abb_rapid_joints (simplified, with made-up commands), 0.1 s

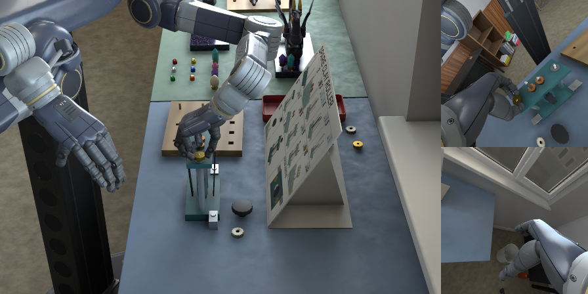R joints 93 93 -40 91 94 -103 1, 362 -471 386, 0 0 -100, 100 0 0, 96, tips 15 -12 123, 21 106 124, 4 106 125, -13 107 122, -28 104 102. L joints -6 84 -76 63 116 -103 -91, 363 -96 181, 0 -1 -100, 97 25 -1, 18, tips 21 -31 124, 23 -65 125, 5 -63 124, -10 -42 56, -22 -42 51. Torso joints 546. Base. Camera 1014 -1256 1100, -38 73 -56, 90 44 -3
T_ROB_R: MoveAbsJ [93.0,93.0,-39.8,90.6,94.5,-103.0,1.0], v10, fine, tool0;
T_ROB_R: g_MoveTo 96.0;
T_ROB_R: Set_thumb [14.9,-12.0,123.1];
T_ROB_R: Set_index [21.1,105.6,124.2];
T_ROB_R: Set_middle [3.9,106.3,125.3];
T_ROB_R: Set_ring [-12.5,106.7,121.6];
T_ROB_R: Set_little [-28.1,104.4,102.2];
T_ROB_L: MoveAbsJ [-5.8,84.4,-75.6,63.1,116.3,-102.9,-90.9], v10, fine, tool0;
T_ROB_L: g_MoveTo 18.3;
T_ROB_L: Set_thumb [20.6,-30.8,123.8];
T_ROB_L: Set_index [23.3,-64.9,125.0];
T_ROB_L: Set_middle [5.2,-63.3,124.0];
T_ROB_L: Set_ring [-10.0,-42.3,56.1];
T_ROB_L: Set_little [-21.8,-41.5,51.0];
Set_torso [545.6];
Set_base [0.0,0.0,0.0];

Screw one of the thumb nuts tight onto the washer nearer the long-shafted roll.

T_ROB_R: MoveAbsJ [93.0,92.9,-39.9,90.8,94.4,-102.9,1.1], v10, fine, tool0;
T_ROB_L: MoveAbsJ [-10.0,85.9,-77.2,58.3,116.6,-108.5,-100.2], v200, fine, tool0;
T_ROB_L: g_MoveTo 21.2;
T_ROB_L: Set_thumb [18.6,-28.8,123.8];
T_ROB_L: Set_index [23.3,-66.9,124.9];
T_ROB_L: Set_middle [5.2,-65.3,124.0];
T_ROB_L: Set_ring [-10.1,-41.6,55.8];
T_ROB_L: Set_little [-21.4,-41.5,50.9];
Set_base [-0.1,0.0,0.0];
